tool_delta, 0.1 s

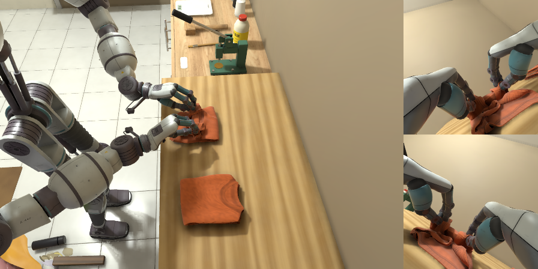R -38 867 682, 77 55 31, 52 -83 19, 0, tips 21 50 152, 28 69 154, 6 65 153. L -47 868 793, 81 55 -20, -54 83 11, 0, tips 23 -52 151, 29 -71 155, 6 -67 153. Base. Camera 922, 0 80 60, 100 0 0

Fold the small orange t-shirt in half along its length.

R500500501500500500501t502512496i501490496m500499499 L500500500500500500500t500490496i500511496m501502499
